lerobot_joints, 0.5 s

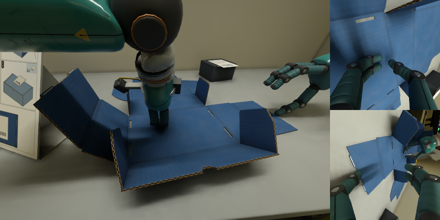R joints 84 82 -113 77 -2 65 56, 443 -342 883, 3 81 -58, 3 58 81, 94, tips 0 -60 145, 12 51 147, -12 51 147. L joints 77 27 -74 103 -139 83 79, 468 -40 844, 46 -11 -88, 86 -20 47, 13, tips 0 16 145, 12 -14 147, -12 -14 147. Torso joints 474. Base. Head -7 35. Camera 194 -11 1044, 82 -11 -57, -13 -99 0
{"right_j1.pos": 83.6, "right_j2.pos": 81.7, "right_j3.pos": -113.5, "right_j4.pos": 76.7, "right_j5.pos": -2.2, "right_j6.pos": 64.5, "right_j7.pos": 56.3, "right_grip.pos": 75, "right_thumb_x.pos": 0.0, "right_thumb_y.pos": -60.1, "right_thumb_z.pos": 144.9, "right_index_x.pos": 11.5, "right_index_y.pos": 51.5, "right_index_z.pos": 146.8, "right_middle_x.pos": -11.5, "right_middle_y.pos": 51.3, "right_middle_z.pos": 146.7, "left_j1.pos": 76.6, "left_j2.pos": 26.7, "left_j3.pos": -74.3, "left_j4.pos": 102.9, "left_j5.pos": -138.6, "left_j6.pos": 82.8, "left_j7.pos": 79.4, "left_grip.pos": 10, "left_thumb_x.pos": 0.0, "left_thumb_y.pos": 16.0, "left_thumb_z.pos": 145.4, "left_index_x.pos": 11.5, "left_index_y.pos": -14.2, "left_index_z.pos": 146.7, "left_middle_x.pos": -11.5, "left_middle_y.pos": -14.3, "left_middle_z.pos": 146.6, "t1.pos": 473.9, "forward.pos": 0.0, "left.pos": 0.0, "turn_left.pos": 0.0, "pan.pos": -7.5, "tilt.pos": 34.8}

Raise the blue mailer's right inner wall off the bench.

{"right_j1.pos": 89.4, "right_j2.pos": 85.8, "right_j3.pos": -113.1, "right_j4.pos": 83.9, "right_j5.pos": -5.0, "right_j6.pos": 62.7, "right_j7.pos": 62.7, "right_grip.pos": 66, "right_thumb_x.pos": 0.0, "right_thumb_y.pos": -53.1, "right_thumb_z.pos": 146.2, "right_index_x.pos": 11.5, "right_index_y.pos": 51.1, "right_index_z.pos": 146.7, "right_middle_x.pos": -11.5, "right_middle_y.pos": 51.6, "right_middle_z.pos": 146.7, "left_j1.pos": 76.0, "left_j2.pos": 26.5, "left_j3.pos": -75.1, "left_j4.pos": 102.2, "left_j5.pos": -139.1, "left_j6.pos": 82.1, "left_j7.pos": 79.5, "left_grip.pos": 25, "left_thumb_x.pos": 0.0, "left_thumb_y.pos": 15.9, "left_thumb_z.pos": 145.8, "left_index_x.pos": 11.5, "left_index_y.pos": -31.6, "left_index_z.pos": 150.6, "left_middle_x.pos": -11.5, "left_middle_y.pos": -31.9, "left_middle_z.pos": 151.2, "t1.pos": 473.2, "forward.pos": 0.0, "left.pos": -0.2, "turn_left.pos": 0.0, "pan.pos": -7.5, "tilt.pos": 34.8}
